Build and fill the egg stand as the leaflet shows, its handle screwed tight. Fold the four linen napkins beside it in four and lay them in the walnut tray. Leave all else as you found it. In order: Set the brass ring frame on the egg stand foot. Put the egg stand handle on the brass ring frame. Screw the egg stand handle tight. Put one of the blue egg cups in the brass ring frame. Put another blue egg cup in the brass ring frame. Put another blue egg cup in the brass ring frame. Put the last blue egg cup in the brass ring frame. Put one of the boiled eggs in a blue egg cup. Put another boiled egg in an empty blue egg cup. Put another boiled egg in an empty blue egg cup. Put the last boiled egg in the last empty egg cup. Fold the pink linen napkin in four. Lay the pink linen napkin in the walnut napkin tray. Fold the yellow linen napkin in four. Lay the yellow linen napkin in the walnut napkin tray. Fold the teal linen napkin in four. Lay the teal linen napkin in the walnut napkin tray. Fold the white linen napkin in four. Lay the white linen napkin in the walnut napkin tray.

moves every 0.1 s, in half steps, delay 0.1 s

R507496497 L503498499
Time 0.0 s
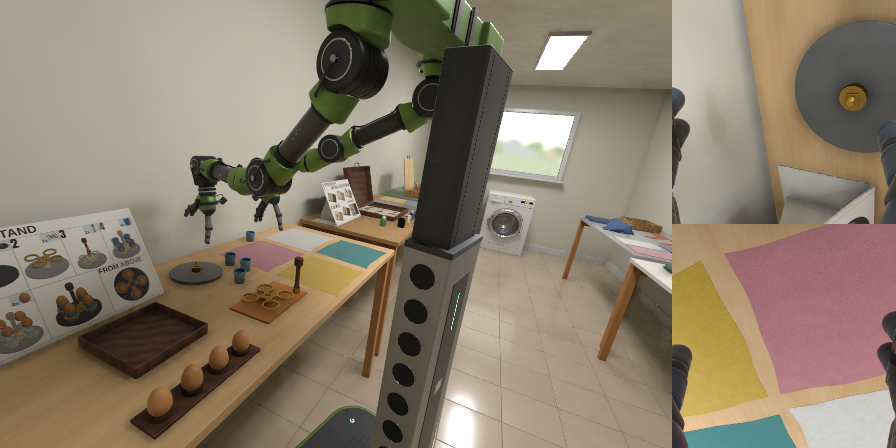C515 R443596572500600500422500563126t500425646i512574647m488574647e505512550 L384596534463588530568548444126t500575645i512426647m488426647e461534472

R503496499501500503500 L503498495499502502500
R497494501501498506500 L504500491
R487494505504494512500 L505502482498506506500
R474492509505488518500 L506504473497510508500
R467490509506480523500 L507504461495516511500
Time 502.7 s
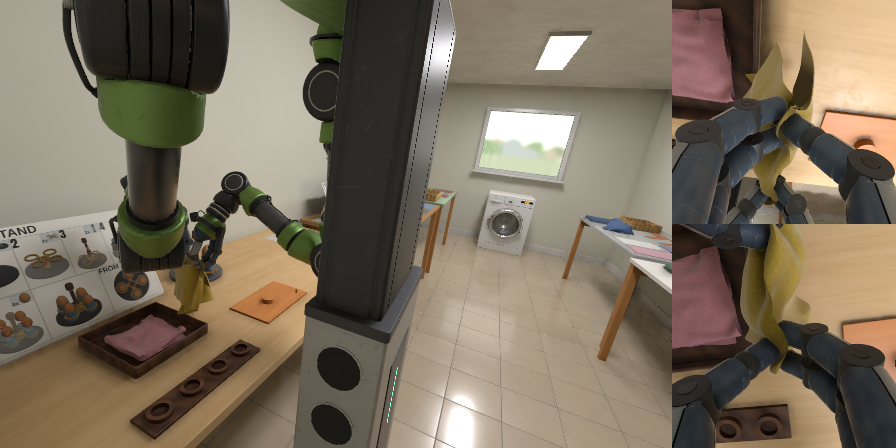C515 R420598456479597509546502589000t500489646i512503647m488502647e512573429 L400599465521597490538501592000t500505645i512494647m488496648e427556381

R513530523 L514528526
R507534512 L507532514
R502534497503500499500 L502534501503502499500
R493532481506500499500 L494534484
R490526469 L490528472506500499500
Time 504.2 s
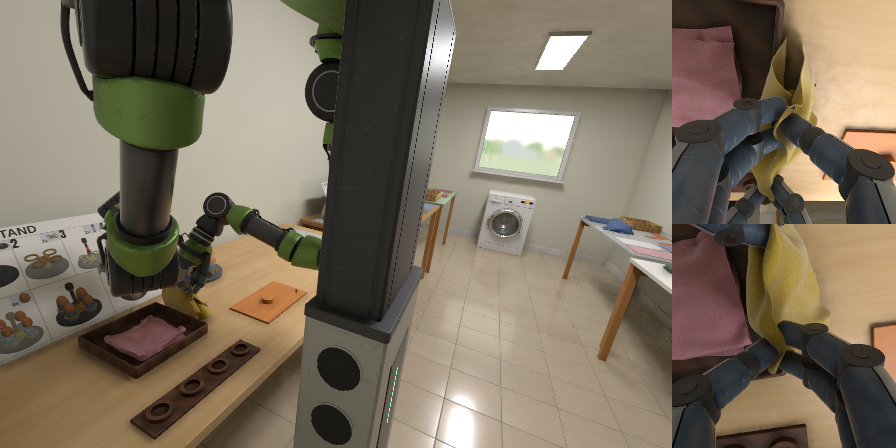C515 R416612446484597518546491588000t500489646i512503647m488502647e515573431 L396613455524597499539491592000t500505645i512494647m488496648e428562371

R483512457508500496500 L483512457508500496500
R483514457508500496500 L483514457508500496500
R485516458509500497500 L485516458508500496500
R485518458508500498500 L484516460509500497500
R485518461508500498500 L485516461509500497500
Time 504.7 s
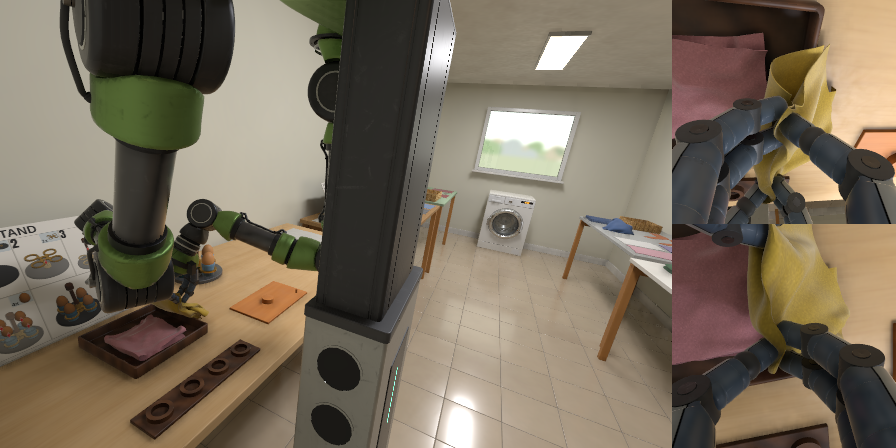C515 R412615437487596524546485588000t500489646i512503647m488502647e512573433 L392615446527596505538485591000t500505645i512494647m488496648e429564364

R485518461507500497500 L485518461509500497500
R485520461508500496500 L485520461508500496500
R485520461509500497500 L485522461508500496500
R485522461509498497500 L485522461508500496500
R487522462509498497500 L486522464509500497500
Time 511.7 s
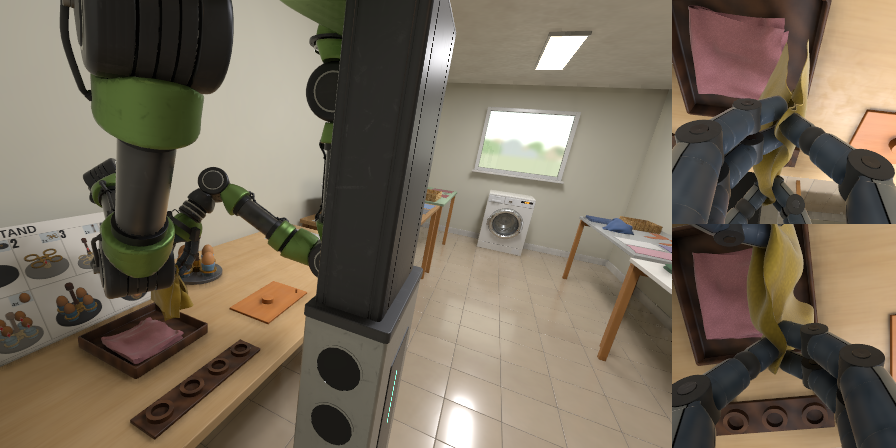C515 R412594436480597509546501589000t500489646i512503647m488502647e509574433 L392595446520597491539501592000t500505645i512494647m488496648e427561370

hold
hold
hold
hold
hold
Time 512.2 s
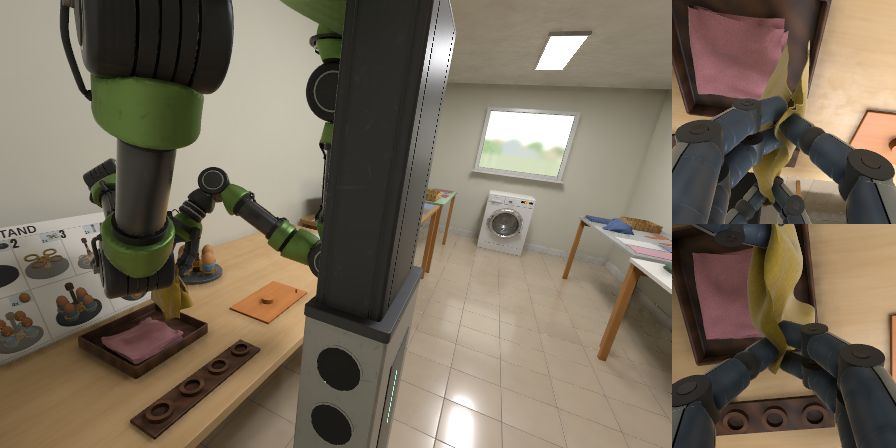C515 R412594436479597509546501589000t500489646i512503647m488502647e509574433 L392595446520597491539501592000t500505645i512494647m488496648e427561370

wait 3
B500499500
B498495500
B496489500
B493482500
B492476500
B489470500
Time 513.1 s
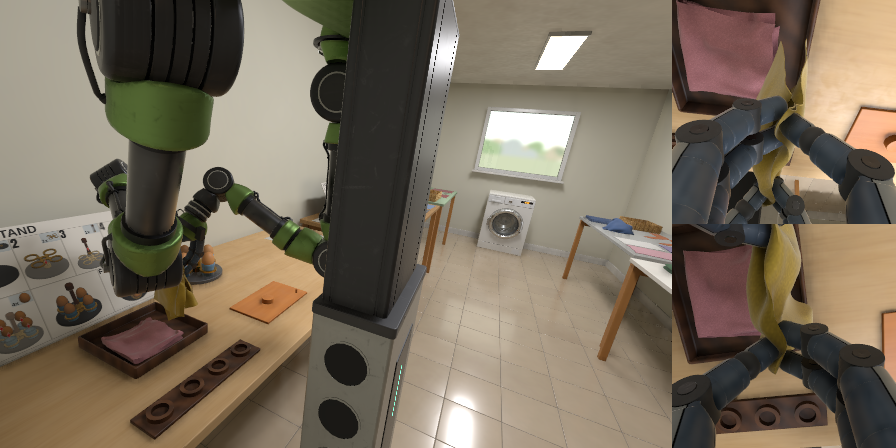C515 R415594440480597510546501589000t500489646i512503647m488502647e512574436 L395595449521597491539500592000t500505645i512494647m488496648e430561373

B487465500
B485460500
B484455500
B483451500
B481446500
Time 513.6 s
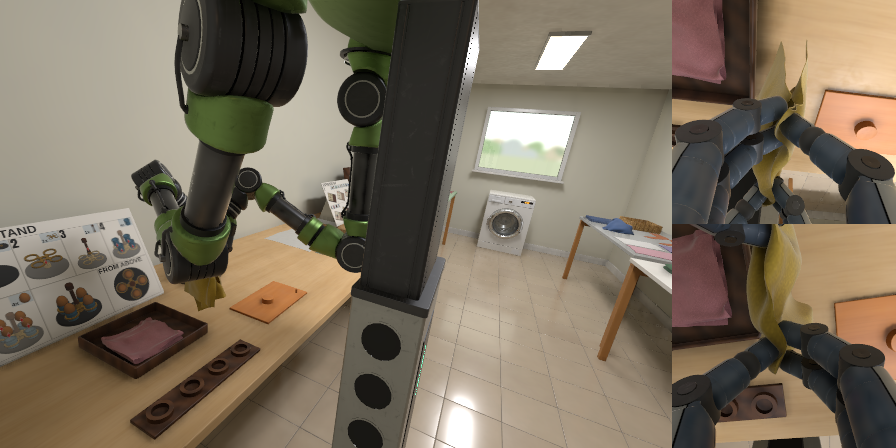C515 R430594455480597509546501589000t500489646i512503647m488502647e526574450 L410595464520597491539501592000t500505645i512494647m488496648e444561387

B479442500
B478439500
B477436500
B476433500
B475431500
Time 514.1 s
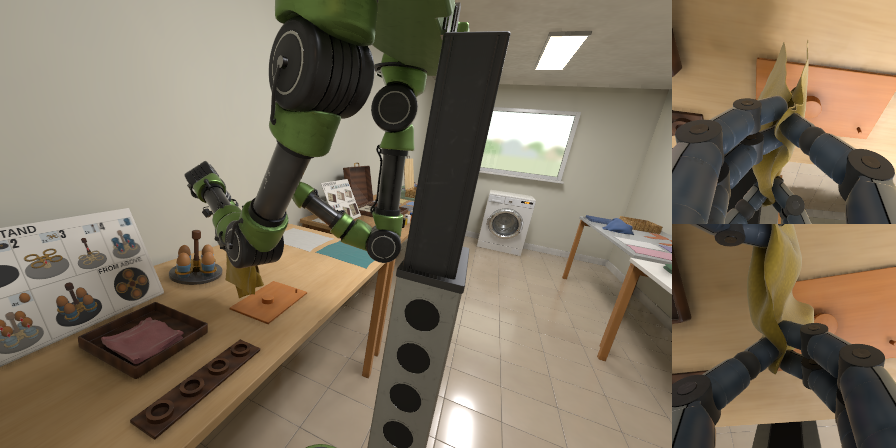C515 R453594479480597509546501589000t500489646i512503647m488502647e548574473 L433595488520597491539501592000t500505645i512494647m488496648e466561410

B475429500
B474428499
B474427499
B473427500
B474427500
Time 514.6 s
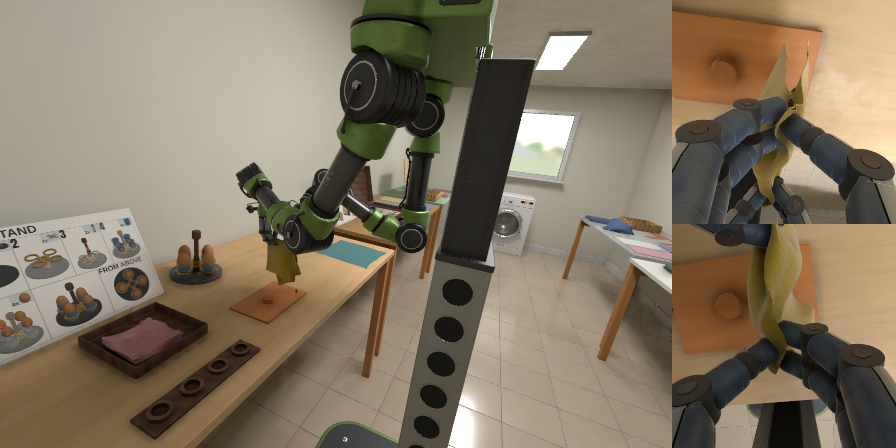C515 R481594508480597509546501589000t500489646i512503647m488502647e576574501 L461595517520597491539501592000t500505645i512494647m488496648e493561438

B474429500
B475430500
B475432500
B476434500
B477437500
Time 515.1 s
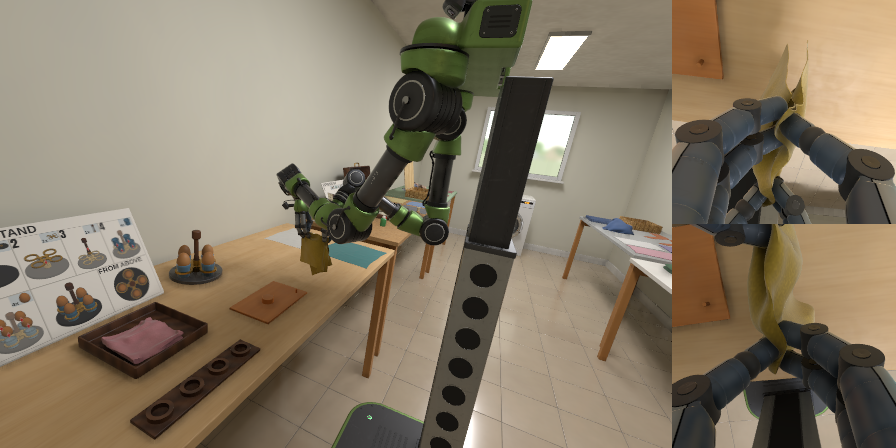C515 R508594535479597509546501589000t500489646i512503647m488502647e603574529 L488595545520597490539501592000t500505645i512494647m488496648e520561466

B479440500
B480443500
B481447500
B483452500
B485457500
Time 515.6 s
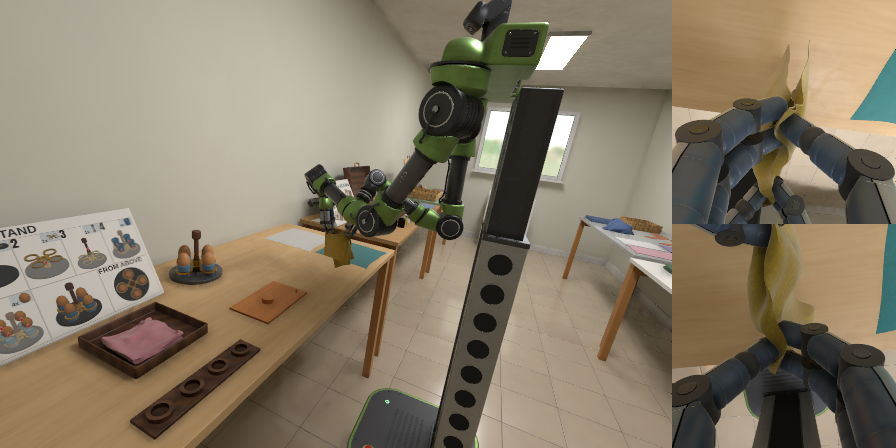C515 R530594558479597509546501589000t500489646i512503647m488502647e625574552 L510595567520597490539501592000t500505645i512494647m488496648e543561489

B486462500
B488467500
B490473500
B492479500
B494485500
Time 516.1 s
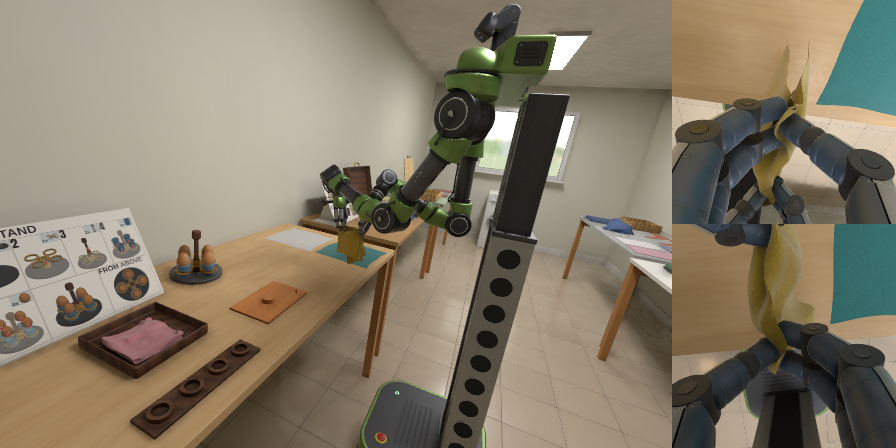C515 R543594571479597509546501589000t500489646i512503647m488502647e639574567 L523595581520597490539501592000t500505645i512494647m488496648e557561504

B497491500
hold
hold
hold
hold
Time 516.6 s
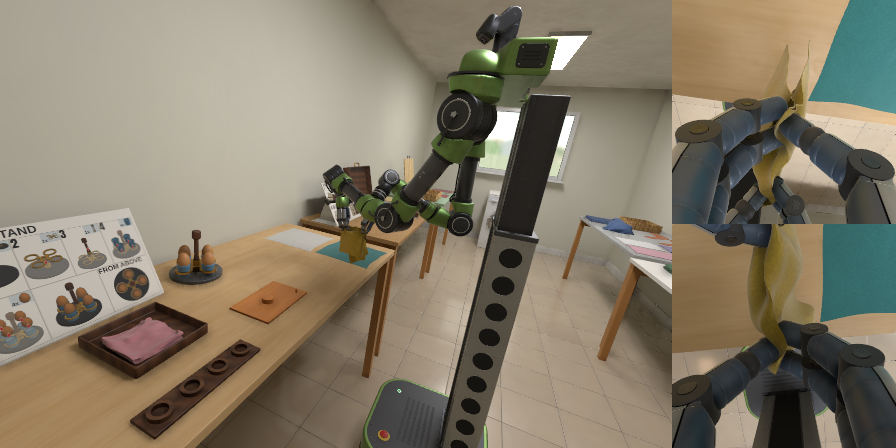C515 R545594573480597509546501589000t500489646i512503647m488502647e643574570 L525595583520597491539501592000t500505645i512494647m488496648e560561507

R504498501
hold
L503498499
hold
hold
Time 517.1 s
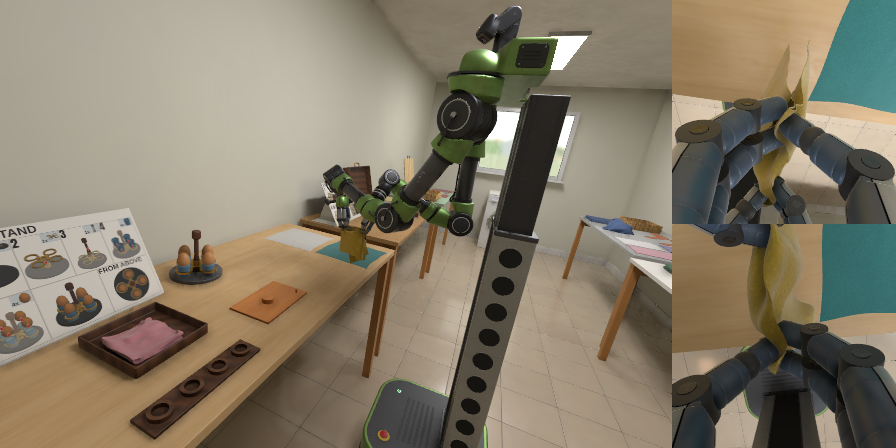C515 R545594574479597509546501589000t500489646i512503647m488502647e643574570 L525595583520597490539501592000t500505645i512494647m488496648e560561507

hold
hold
R500498500 L500498500
R497498501 L497498501
R491500503 L491500503
R483500503 L483500503
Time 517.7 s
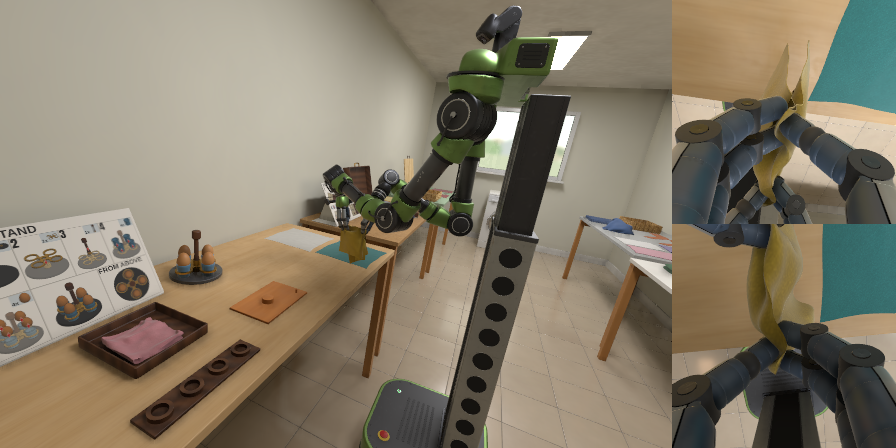C515 R545594574479597509546501589000t500489646i512503647m488502647e642574570 L525595583520597491539501592000t500505645i512494647m488496648e560561507

R476500508 L476500508
R469500510 L469500510
R462500513 L463502511
R459502514 L459502514
R458502515 L458504513500498500500
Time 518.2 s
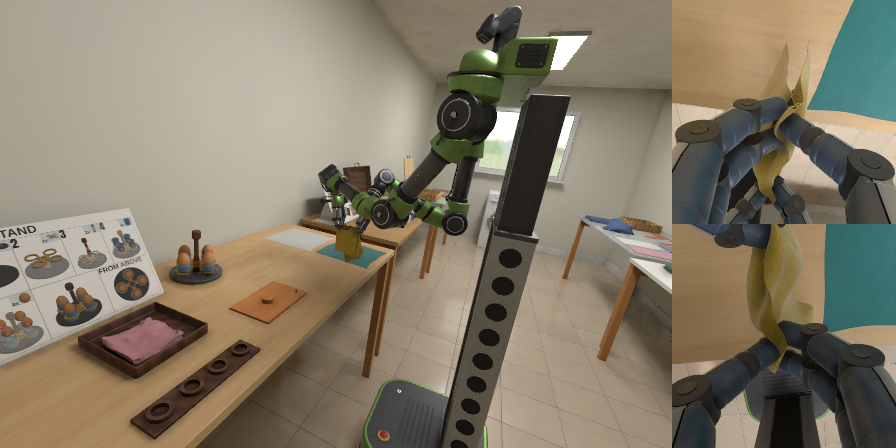C515 R539594576480597509546501589000t500489646i512503647m488502647e637574571 L519595585520597491539501592000t500505645i512494647m488496648e556558510

R458504515 L457504514
R457504514 L457504514
R457506514502498501500 L457506514
R458510513 L457508514
R458512513 L459512514
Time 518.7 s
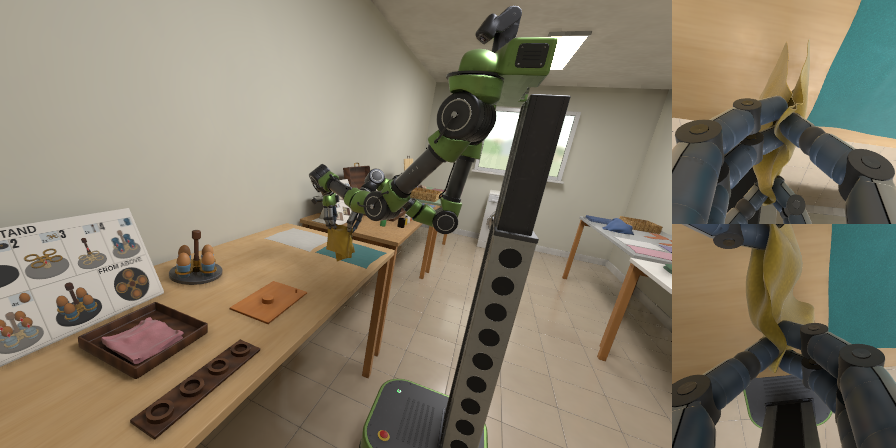C515 R530595579480597509546501589000t500489646i512503647m488502647e628574573 L510596588521597490538501593000t500505645i512494647m488496648e550553514

R461516512 L461514512
R463520511 L463518511
R475528505 L472526505
R488536499 L486534500
R503542495 L501540496
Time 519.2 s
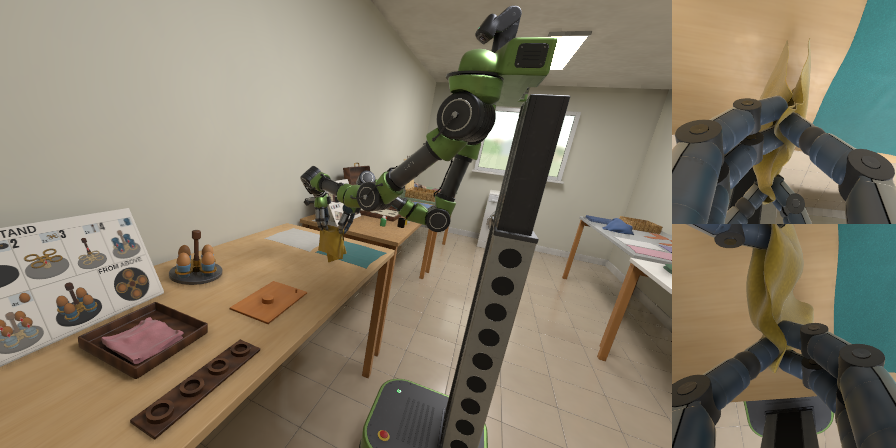C515 R521599582480597510546501589000t500489646i512503647m488502647e621573574 L502600591521597490538501592000t500505645i512494647m488496648e544546518

R513544492 L510542492
R518542488 L517544490502500501500
R517542485503500499500 L519542486503500499500
R516540480506500499500 L518540481506500499500
R514538476508500496500 L514538476509500497500
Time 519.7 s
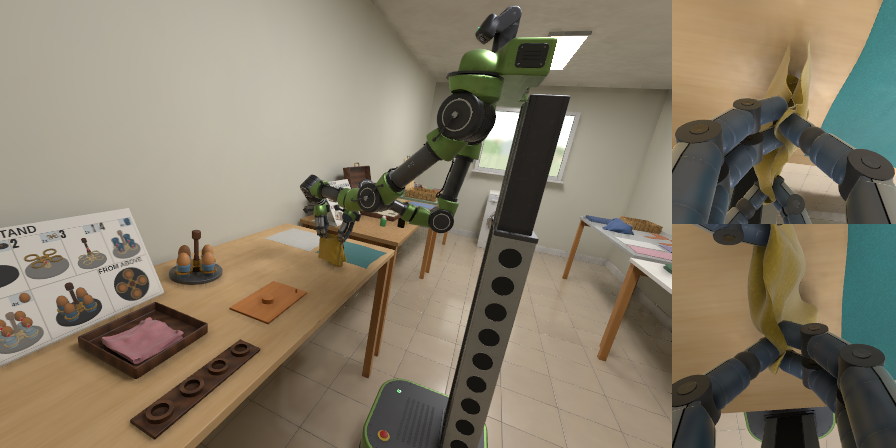C515 R523608581480597510546501589000t500489646i512503647m488502647e625573573 L503609590521597491538500592000t500505645i512494647m488496648e545548517

R507536471512500496500 L507536471512500496500
R501536467514500493500 L502536468514500493500
R495534465516500494500 L495534465517500492500
R491532463517500492500 L491532463517500492500
R489532463517500492500 L487530462519500493500
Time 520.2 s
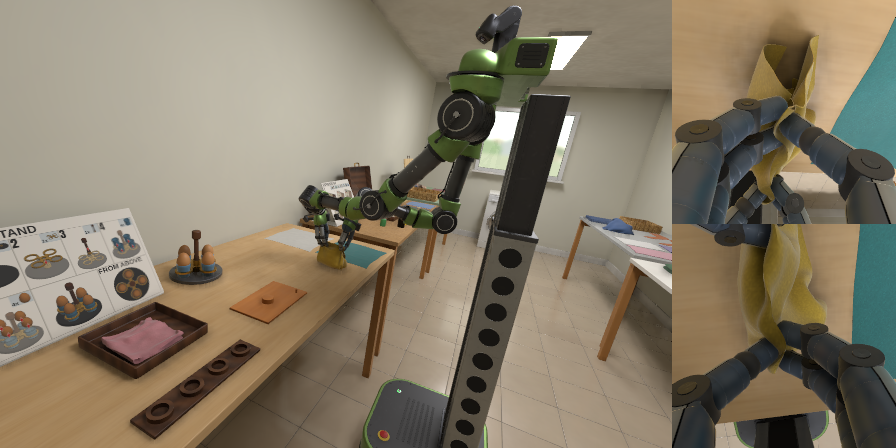C515 R524617575484597518545491589000t500489646i512503647m488502647e626573572 L504617585525597499538491592000t500505645i512494647m488496648e547553511

R487532462517500492500 L487530462517500492500
R486530464516500494500 L487530462517500492500
R489530463516500494500 L487530462516500494500
R487530465516500494500 L489530463516500494500
R487532465516500494500 L487530465516500494500
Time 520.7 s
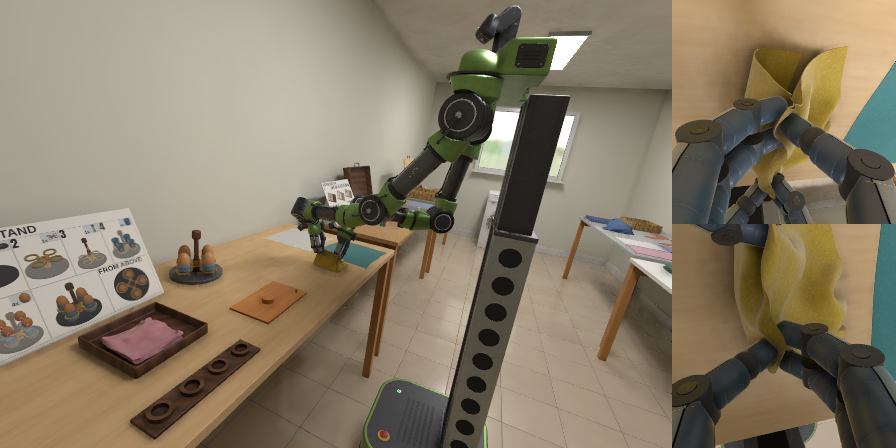C515 R521624568489595530545477587000t500489646i512503647m488502647e621573570 L501624577530595511537477590000t500505645i512494647m488496648e545555504

R487532465516500494500 L487530465514500493500
R487532465513500495500 L486530467514500493500
R490530469512500496500 L488530468513498495500
R490528472509500497500 L490528472512500496500
R492524476509498497500 L492522476509500497500
